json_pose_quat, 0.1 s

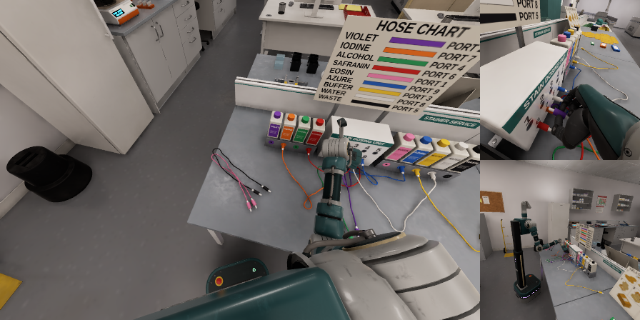R 421 -556 903, 43 -22 -87, -44 -90 0, 1, tips 19 35 106, 18 58 107, 6 45 63, -10 43 56, -22 42 50. Base. Head -15 56. Camera 121 -23 1514, 54 -14 -83, -26 -97 0
{"arm": {"position": [0.421, -0.556, 0.903], "rotation": [0.058, 0.943, -0.220, 0.244], "gripper": 0.001, "thumb": [0.019, 0.035, 0.106], "index": [0.018, 0.058, 0.107], "middle": [0.006, 0.045, 0.063], "ring": [-0.010, 0.043, 0.056], "little": [-0.022, 0.042, 0.050]}, "base": [0.000, 0.000, 0.000], "head": [-0.262, 0.978]}

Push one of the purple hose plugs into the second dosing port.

{"arm": {"position": [0.413, -0.551, 0.904], "rotation": [0.058, 0.943, -0.220, 0.243], "gripper": 0.000, "thumb": [0.020, 0.041, 0.104], "index": [0.019, 0.050, 0.103], "middle": [0.006, 0.045, 0.062], "little": [-0.022, 0.042, 0.051]}}
